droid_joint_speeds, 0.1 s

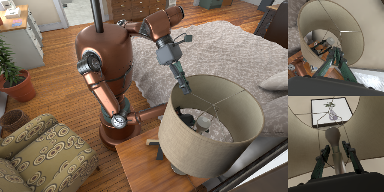R joints 33 22 -18 89 84 74 -101, 713 -417 475, 41 -65 64, -84 -54 0, 51. L joints 121 -9 -23 29 -138 80 51, 608 -383 674, 61 -39 -69, -24 -92 31, 3. Torso joints 430. Camera 582 -831 1079, -21 65 -73, 95 32 1

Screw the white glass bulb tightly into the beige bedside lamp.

[-0.40, 0.70, -0.06, 0.56, 0.50, -0.78, 0.85, 0.63, -0.01, 0.00, 0.00, 0.01, 0.00, 0.00, 0.00, 1.00, 0.002]
